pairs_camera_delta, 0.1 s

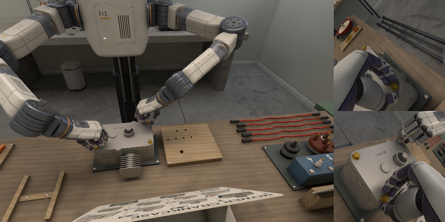R -248 118 611, 0 76 65, 81 -38 44, 17, tips 15 31 124, 23 62 126, 6 63 125, -10 40 66, -21 39 60. L -75 40 715, -7 77 64, 98 16 -8, 17, tips 15 -31 124, 23 -63 126, 6 -63 125, -10 -40 66, -21 -39 59. Base. Camera 604, 3 -77 -63

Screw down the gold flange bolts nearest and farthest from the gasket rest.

R: position x=+1 y=+0 z=+0 rotation rx=+0.7 ry=-16.5 rz=-13.3 grip=+1 thumb thumb_x=+0 thumb_y=+0 thumb_z=+0 index index_x=+0 index_y=+0 index_z=-1 middle middle_x=+0 middle_y=+0 middle_z=+0 ring ring_x=+0 ring_y=+0 ring_z=+0 little little_x=+0 little_y=+0 little_z=-1 | L: position x=+0 y=-1 z=+0 rotation rx=+0.4 ry=-17.2 rz=-14.0 grip=+1 thumb thumb_x=+0 thumb_y=+0 thumb_z=+0 index index_x=+0 index_y=+0 index_z=+0 middle middle_x=+0 middle_y=+0 middle_z=+0 ring ring_x=+0 ring_y=+0 ring_z=-1 little little_x=+0 little_y=+0 little_z=+0 | base forward=+0 left=+0 turn_left=+0.0
